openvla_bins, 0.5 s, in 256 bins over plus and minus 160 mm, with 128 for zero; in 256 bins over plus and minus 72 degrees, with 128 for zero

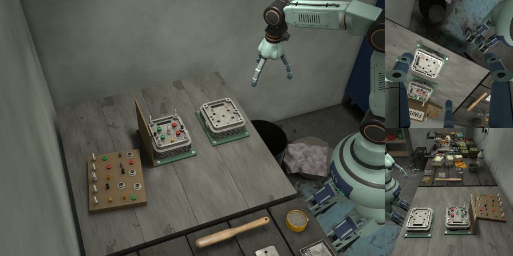R 279 -205 1546, 0 69 73, 29 70 -66, 142, tips 0 -82 147, 71 41 147, -71 41 147. Base. Camera 1287, 1 -69 -73

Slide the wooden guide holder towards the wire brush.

128 128 128 128 128 128 255 128 128 128 128 128 128 128 128 128 137 110 134
